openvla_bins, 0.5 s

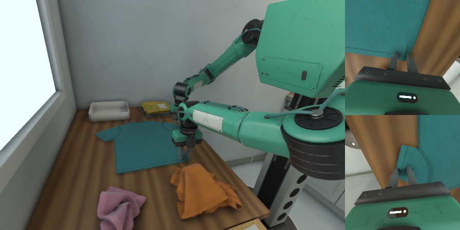R 34 59 932, -8 91 41, -94 7 -34, 24. L 49 174 681, -8 91 41, 94 -7 34, 24. Base. Camera 1227, 8 -91 -41

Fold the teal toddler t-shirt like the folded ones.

128 128 128 127 128 127 32 128 128 128 128 128 127 32 128 128 128
